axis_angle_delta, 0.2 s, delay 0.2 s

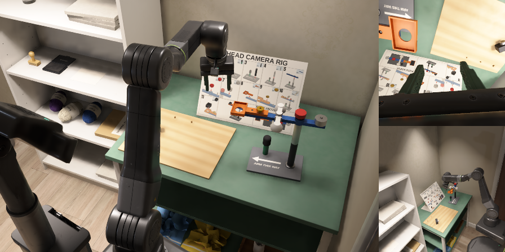R 632 82 309, 13 2 -99, -52 85 -5, 64. Camera -343 -483 1143, 60 43 -67, 56 -83 -3

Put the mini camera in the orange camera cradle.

position: -1.9 9.2 -3.0; rotation: -0.40 0.54 0.74 8.3; gripper: 7.8
